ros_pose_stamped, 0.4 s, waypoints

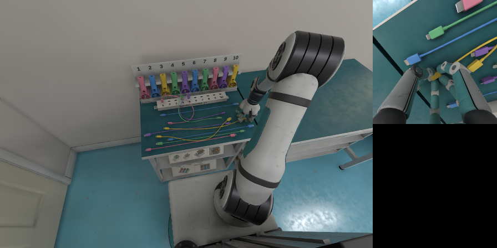R 490 -256 15, 0 0 -100, 98 19 0, 17, tips 0 -13 146, 20 -7 147, 10 15 147, -10 15 146, -23 -8 146. Base. Head -10 56. Camera 11 174 756, 55 -10 -83, -17 -99 0
pose: {position: {x: 0.4904, y: -0.2559, z: 0.0146}, orientation: {x: 0.635, y: 0.773, z: 0.002, w: 0.000}}
gripper: {position: 0.0165}
thumb: {thumb_x: 0.0000, thumb_y: -0.0129, thumb_z: 0.1462}
index: {index_x: 0.0199, index_y: -0.0070, index_z: 0.1466}
middle: {middle_x: 0.0100, middle_y: 0.0147, middle_z: 0.1466}
ring: {ring_x: -0.0102, ring_y: 0.0149, ring_z: 0.1464}
little: {little_x: -0.0235, little_y: -0.0083, little_z: 0.1459}
base: {forward: 0.0000, left: 0.0000, turn_left: 0.000}
head: {pan: -0.172, tilt: 0.973}

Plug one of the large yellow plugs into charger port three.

pose: {position: {x: 0.4904, y: -0.2568, z: 0.0208}, orientation: {x: 0.635, y: 0.772, z: 0.000, w: 0.001}}
gripper: {position: 0.0001}
thumb: {thumb_x: 0.0000, thumb_y: 0.0008, thumb_z: 0.1384}
index: {index_x: -0.0005, index_y: 0.0000, index_z: 0.1348}
middle: {middle_x: -0.0026, middle_y: -0.0037, middle_z: 0.1348}
ring: {ring_x: 0.0022, ring_y: -0.0026, ring_z: 0.1346}
little: {little_x: -0.0044, little_y: -0.0012, little_z: 0.1362}
base: {forward: 0.0000, left: 0.0001, turn_left: 0.000}
